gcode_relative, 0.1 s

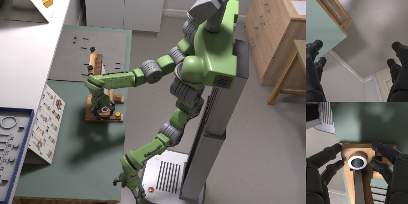R 474 90 154, -15 -15 -98, 96 21 -18, 52, tips 18 -34 147, 18 34 147, -18 34 147, -18 -34 147. L 242 501 148, 0 0 -100, -88 47 0, 124, tips 19 71 146, 18 -70 147, -18 -70 147, -18 70 147. Base. Camera 142 1187 1579, 5 -65 -76, -98 -19 10

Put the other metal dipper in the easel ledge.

T1 G91 G1 X1.2 Y0.1 Z7.2 A0.0 B0.0 C0.0 S52.1
T2 G91 G1 X0.0 Y0.0 Z0.0 A0.0 B0.0 C0.0 S124.5
